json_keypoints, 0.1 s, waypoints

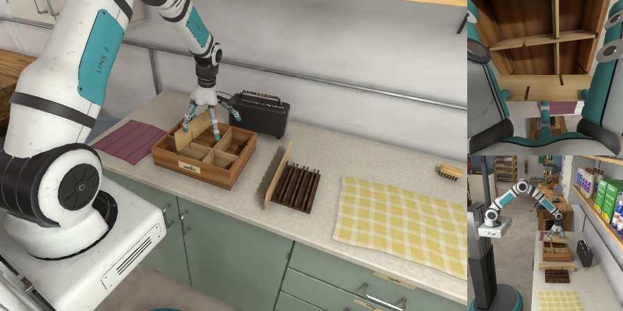R 625 149 175, -1 7 -100, -61 79 6, 150, tips 0 -119 127, 112 -37 129, 48 69 146, -27 37 150, -81 -24 146. Base. Camera -35 -370 717, 66 39 -64, 53 -85 2
{"arm": {"points": [625.8, 139.9, 294.3, 676.4, 81.4, 169.1, 573.0, 216.3, 180.1], "thumb": [0.0, -118.8, 126.9], "index": [112.2, -36.7, 129.4], "middle": [48.3, 69.5, 146.5], "ring": [-26.8, 37.4, 150.3], "little": [-80.6, -24.0, 146.3]}, "base": [0.0, 0.0, 0.000]}

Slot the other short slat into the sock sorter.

{"arm": {"points": [627.0, 156.1, 293.1, 679.7, 109.9, 168.7, 573.3, 221.9, 178.3], "thumb": [0.0, -118.7, 126.9], "index": [112.1, -36.7, 129.4], "middle": [46.0, 74.4, 145.4], "ring": [-18.7, 25.7, 147.6], "little": [-84.3, -19.5, 145.2]}, "base": [-0.1, 0.3, 0.000]}
